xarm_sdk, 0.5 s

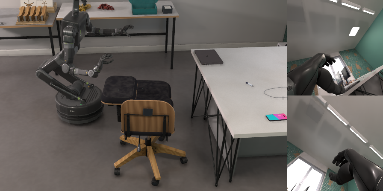R 488 -419 922, 96 20 21, -20 -4 98, 30, tips 15 24 124, 21 69 125, 4 69 125, -13 70 122, -27 72 109. L 536 308 884, 81 -54 -22, -19 12 -98, 84, tips 15 3 124, 21 -96 125, 4 -97 125, -13 -97 122, -28 -97 106. Base. Camera 1113 -3030 2197, -11 84 -53, 99 13 1
right.set_servo_cartesian([488.3, -418.6, 922.4, 78.1, 0.0, 102.0])
right.set_gripper_position(265)
right.move_thumb(15.2, 24.4, 124.5)
right.move_index(21.3, 69.3, 125.4)
right.move_middle(4.0, 69.4, 125.3)
right.move_ring(-12.9, 69.8, 122.0)
right.move_little(-27.5, 72.2, 109.0)
left.set_servo_cartesian([535.6, 308.4, 884.2, -102.8, 0.0, -123.4])
left.set_gripper_position(744)
left.move_thumb(15.2, 2.7, 124.2)
left.move_index(21.0, -96.0, 125.5)
left.move_middle(3.7, -96.6, 125.1)
left.move_ring(-12.7, -96.7, 121.7)
left.move_little(-27.8, -97.2, 106.0)
base.move(0.0, 0.0, 0.0)

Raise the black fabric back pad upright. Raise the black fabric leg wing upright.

right.set_servo_cartesian([488.1, -418.2, 922.8, 78.2, 0.2, 102.1])
right.move_thumb(15.3, 24.1, 124.5)
right.move_index(21.4, 70.2, 125.2)
right.move_middle(4.0, 69.6, 125.6)
right.move_ring(-12.9, 70.0, 122.0)
right.move_little(-27.6, 72.1, 108.7)
left.set_servo_cartesian([535.5, 308.7, 884.2, -102.8, -0.1, -123.3])
left.set_gripper_position(743)
left.move_thumb(15.2, 2.6, 124.2)
left.move_index(21.0, -96.2, 125.4)
left.move_middle(3.7, -96.8, 125.1)
left.move_ring(-12.7, -96.8, 121.7)
left.move_little(-27.5, -96.9, 106.0)
base.move(-28.3, -115.6, 0.9)
